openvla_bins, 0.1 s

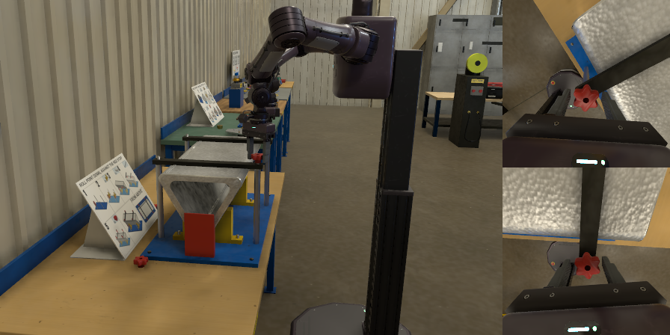R 71 -139 2008, -1 96 27, -3 -27 96, 59. L 23 -35 1628, -2 97 25, -73 -19 65, 59. Base. Camera 715, 2 -96 -27

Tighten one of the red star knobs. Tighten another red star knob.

128 128 129 128 128 128 136 128 128 128 128 128 128 136 128 128 128
